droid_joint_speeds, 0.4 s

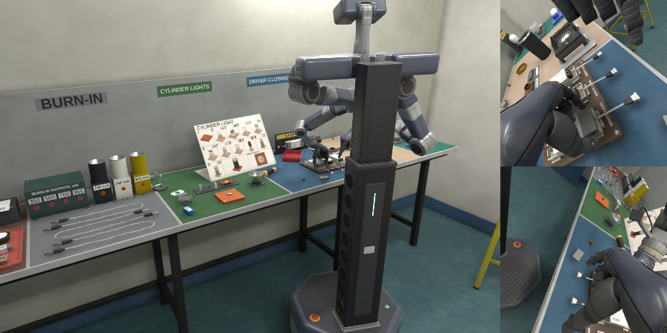R joints 84 27 -102 116 63 -93 -65, 283 -102 117, -1 0 -100, -17 98 0, 71, tips 15 -12 123, 15 106 123, 6 43 75, -10 40 66, -21 39 60. L joints -64 73 128 95 -32 -77 -128, 383 11 41, -2 -2 -100, -34 94 -1, 32, tips 15 -14 125, 15 -79 125, 6 -43 72, -10 -40 62, -22 -39 56. Torso joints 663. Base. Camera -1352 673 733, 92 -15 -36, -17 -98 -3

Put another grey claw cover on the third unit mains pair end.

[-0.12, -0.23, -0.27, 0.07, -0.41, 0.22, 0.40, 0.26, 0.000, 0.000, 0.000, 0.000, 0.000, 0.000, 0.000, 0.000, 0.000, 0.000, 0.000, 0.000, 0.000, 0.000, 0.000, -0.02, 0.08, -0.03, 0.09, -0.06, -0.05, 0.01, 0.66, 0.000, 0.000, 0.000, 0.000, 0.000, 0.000, 0.000, 0.000, 0.000, 0.000, -0.001, 0.004, -0.001, 0.000, 0.003, 0.001, 0.000, 0.000, 0.000]
